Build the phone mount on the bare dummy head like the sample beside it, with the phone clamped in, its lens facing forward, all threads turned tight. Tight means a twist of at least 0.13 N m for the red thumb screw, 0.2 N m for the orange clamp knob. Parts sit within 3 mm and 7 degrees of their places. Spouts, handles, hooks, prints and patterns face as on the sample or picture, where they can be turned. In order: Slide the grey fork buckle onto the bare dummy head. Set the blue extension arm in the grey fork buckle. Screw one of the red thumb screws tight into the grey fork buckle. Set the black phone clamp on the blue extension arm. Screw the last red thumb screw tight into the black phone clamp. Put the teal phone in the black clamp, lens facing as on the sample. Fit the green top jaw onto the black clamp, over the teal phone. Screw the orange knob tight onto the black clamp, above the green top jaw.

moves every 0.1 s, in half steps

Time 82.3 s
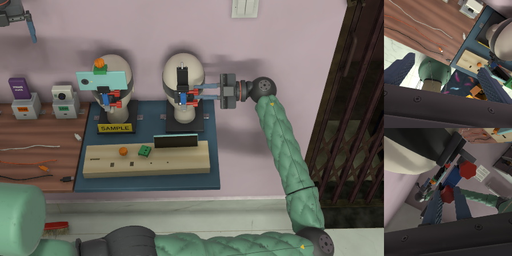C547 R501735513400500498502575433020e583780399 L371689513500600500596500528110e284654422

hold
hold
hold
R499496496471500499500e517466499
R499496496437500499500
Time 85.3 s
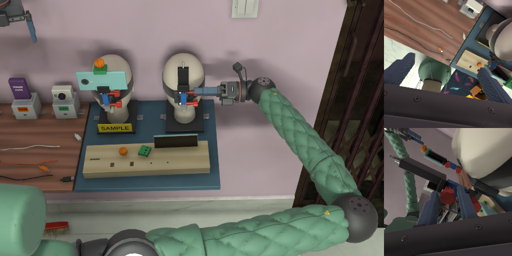C547 R501735513400500499499577564031e598733394 L371689513500600500596500528110e284654422

hold
hold
R499496496504500499500
R497496495529500501500
R497496497556500501500
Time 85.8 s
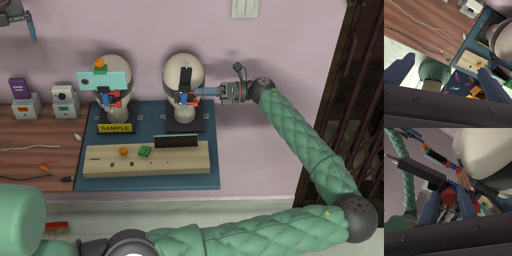C547 R501735513400500499499574567031e598733394 L371689513500600500596500528110e284654422

R499498497582500500500
R501496498601498500500e498484512
R499496496609498500500
R497496497613500501500
R499496497610500503500
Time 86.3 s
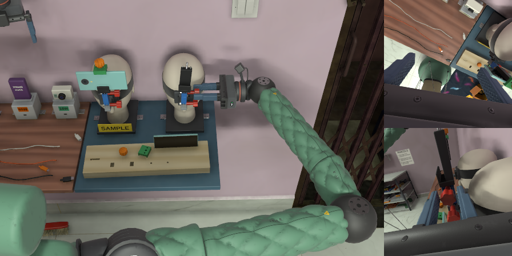C547 R501736513400500498498486599031e597734394 L371689513500600500596500528110e284654422

R499496496610500503500
R499496496610500503500
R499496496611500501500e496496511
R499496497609500500500
R499496497611500501500e498492512
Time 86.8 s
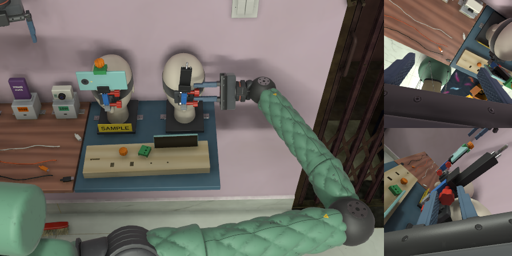C547 R501735513400500498499407538031e597738394 L371689513500600500596500528110e284653422

R499498496613500501500
R499496496616500502500
R499492497615500502500
R499496496615500502500
R497498495616500502500e493520510
